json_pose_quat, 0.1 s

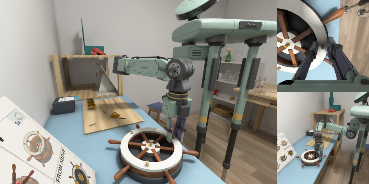R 394 386 859, 0 0 -100, -98 -19 0, 25. Base. Camera 577 770 1144, -12 -95 -28, -99 13 0
{"arm": {"position": [0.394, 0.386, 0.859], "rotation": [0.002, -0.773, 0.635, -0.001], "gripper": 0.025}, "base": [0.000, 0.000, 0.000]}

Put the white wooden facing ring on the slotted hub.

{"arm": {"position": [0.394, 0.386, 0.857], "gripper": 0.040}}
